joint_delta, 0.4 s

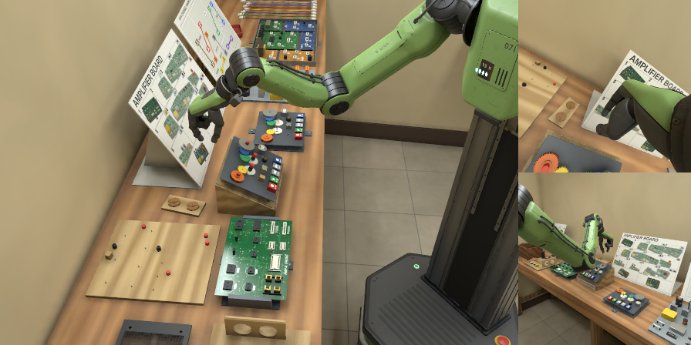R joints 35 27 91 -98 37, 597 -400 176, 0 0 -100, 68 -73 0, 9, tips 15 30 124, 16 64 125, 7 44 74, -10 40 66. Torso joints 714. Base. Camera 1011 517 894, -40 -65 -64, -84 54 -2

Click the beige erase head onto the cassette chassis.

R498501505498501501t500500500i500500500m500500499r500499501 B609510603
